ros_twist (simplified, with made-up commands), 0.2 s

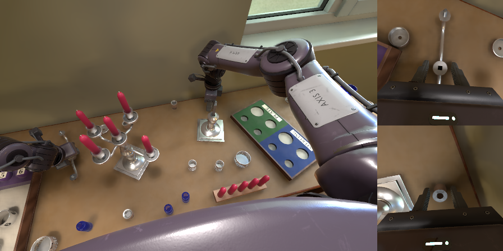R 632 -239 801, 0 0 -100, 92 -39 0, 46. L 513 369 805, 47 16 -87, 32 -95 0, 49. Base. Camera 126 -15 1439, 54 -13 -83, -23 -97 0

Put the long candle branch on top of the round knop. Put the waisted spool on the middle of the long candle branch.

right_twist: {linear: {x: -0.003, y: -0.001, z: -0.025}, angular: {x: 0.00, y: 0.00, z: 0.00}}
right_gripper: {position: 0.046}
left_twist: {linear: {x: 0.000, y: -0.003, z: -0.026}, angular: {x: 0.00, y: 0.00, z: 0.00}}
left_gripper: {position: 0.049}
cmd_vel: {linear: {x: 0.000, y: 0.000}, angular: {z: 0.00}}
